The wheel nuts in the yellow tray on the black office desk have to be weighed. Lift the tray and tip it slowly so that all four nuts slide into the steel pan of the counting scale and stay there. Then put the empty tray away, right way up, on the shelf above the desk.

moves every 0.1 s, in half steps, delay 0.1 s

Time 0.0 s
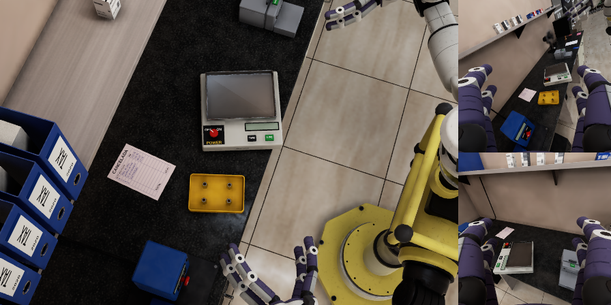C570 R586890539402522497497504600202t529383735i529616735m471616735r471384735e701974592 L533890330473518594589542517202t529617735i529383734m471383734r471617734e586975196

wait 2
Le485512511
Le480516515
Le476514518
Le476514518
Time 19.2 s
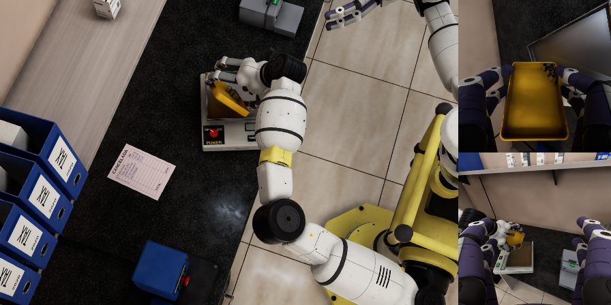C570 R586891539402522497497503600202t529383735i529616735m471616735r471384735e701974592 L510968494449582526577557471098t529562734i529438734m471421734r471579735e542905355

hold
hold
hold
hold
hold
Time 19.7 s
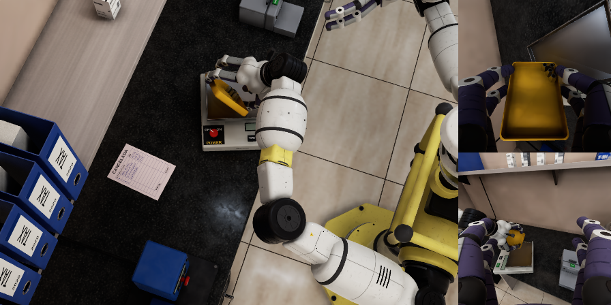C570 R586891540402522497497504600202t529383735i529616735m471616735r471384735e701974592 L510968494449582526576557469098t529562734i529438734m471421734r471579735e542905355

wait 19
L501498502495506504500
L502498506492512507500
L503498510490518509500
L506498511487522511500
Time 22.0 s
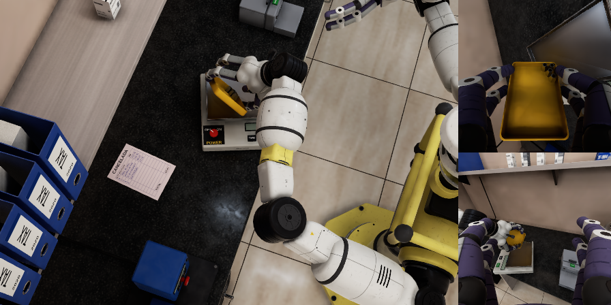C570 R586891540402522497497504600202t529383735i529616735m471616735r471384735e701974592 L510968495448581526572558462098t529562734i529438734m471421734r471579735e542905356

L508498512485524513500
L509500516486526515500
L511502513486526515500
L512502511485524518500
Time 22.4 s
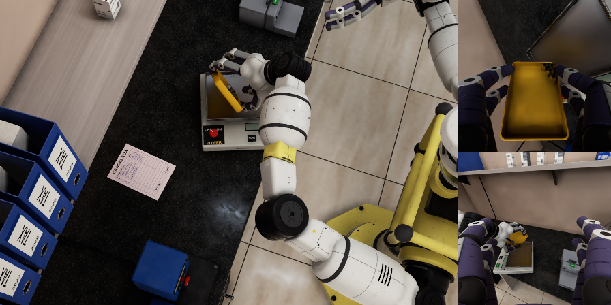C570 R586891540402522497497504600202t529383735i529616735m471616735r471384735e701974592 L511968498445579528557560444098t529562734i529438734m471421734r471579735e544904357

L516502510485524519500
L518504509487524519500
L517508507487522519500
L519508507488520521500
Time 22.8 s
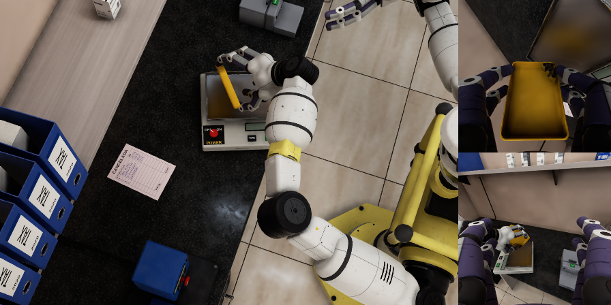C570 R586891539402522497497503600202t529383735i529616735m471616735r471384735e701974592 L514970501439573531535559427098t529562734i529438734m471421734r471579735e546901359

L523508507488520523500
L522510503491518524500
L521510502493514523500
L521510502493512523500
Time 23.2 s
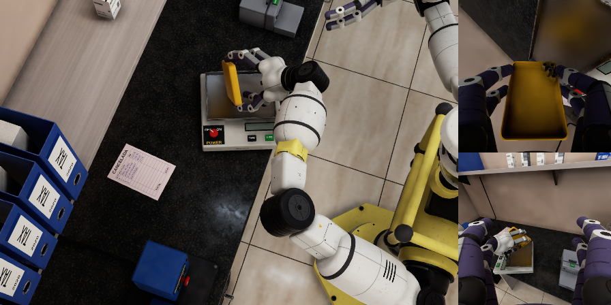C570 R586890539402522497497504600202t529383735i529616735m471616735r471384735e701974592 L518972502432565534516558420098t529562734i529438734m471421734r471579735e547899360

L520506502492510521500
L519506500494510521500
L518508498493510519500
L518508498495508518500
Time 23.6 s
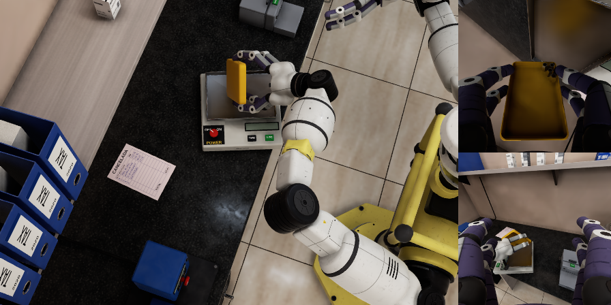C570 R586891540402522497497504600202t529383735i529616735m471616735r471384735e701974592 L521973502426555538500557418098t529562734i529438734m471421734r471579735e550896362

L515506500495506518500
L515506500495506518500
L512508498495504518500
L514510498497504516500
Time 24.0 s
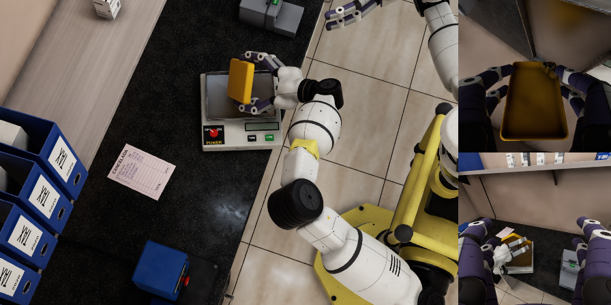C570 R586891540402522497497504600202t529383735i529616735m471616735r471384735e701974592 L524975502421546540488553416098t529562734i529438734m471421734r471579735e553894364

L515510500497504516500
L513510500497502518500
L512510498495502518500
L513510500497502518500
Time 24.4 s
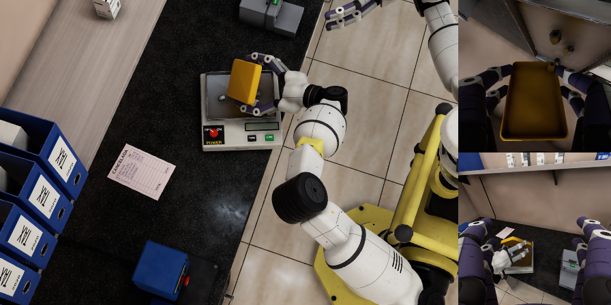C570 R586891539402522497497503600202t529383735i529616735m471616735r471384735e701974592 L527977502417536542479550416098t529562734i529438734m471421734r471579735e556894369

L512510498497502518500
L514514498497502518500
L510510499497502516500
L508508499498502513500
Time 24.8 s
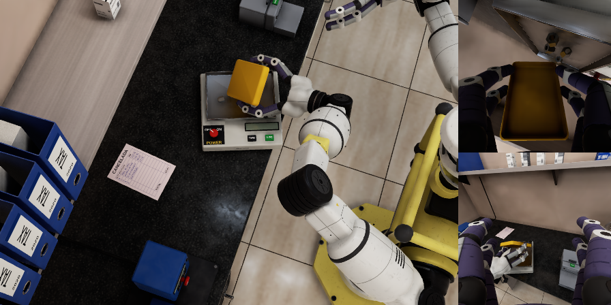C570 R586891540402522497497504600202t529383735i529616735m471616735r471384735e701974592 L529979502414526543471545416098t529562734i529438734m471421734r471579735e560894374

L504504499
hold
hold
hold
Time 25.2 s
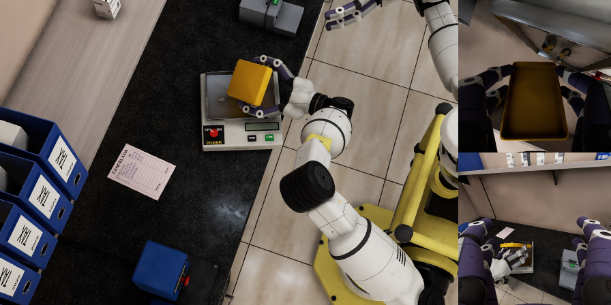C570 R586891539402522497497504600202t529383735i529616735m471616735r471384735e701974592 L530980502413522544469543416098t529562734i529438734m471421734r471579735e562895377

hold
hold
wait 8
L498468492508498498500
L493436485515496493500
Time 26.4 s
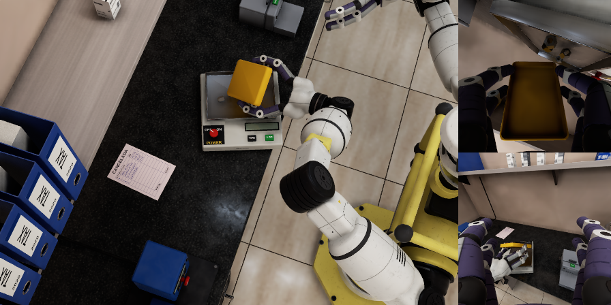C570 R586891540402522497497504600202t529383735i529616735m471616735r471384735e701974592 L530978502413522544470545416098t529562734i529438734m471421734r471579735e561894376

L486410475521494487500
L479406467526490483500
L475408462530490482500
L476416459532490481500
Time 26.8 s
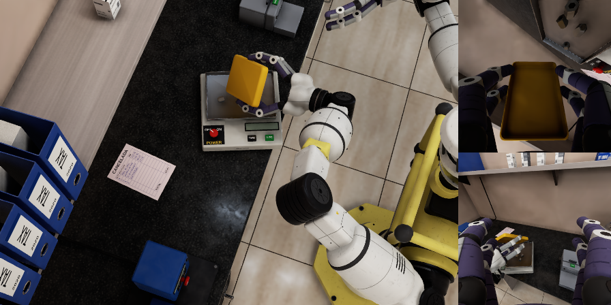C570 R586891540402521496497504600202t529383735i529616735m471616735r471384735e701974592 L527961496413524542479560423098t529562734i529438734m471421734r471579735e558888367

L476422457532488483500e468492433
L475432460531488484500
L475438460531488486500
L474438458531488486500
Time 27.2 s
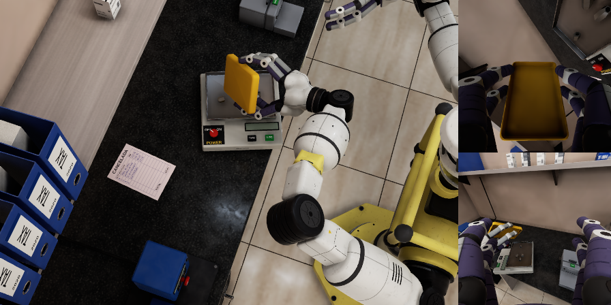C570 R586891540402521496497504600202t529383735i529616735m471616735r471384735e701974592 L521944486413527542497581441098t529562734i529438734m471421734r471579735e550886348

L474442458531488484500
L475446460531488484500
L476450459531486486500
L476450459531486486500
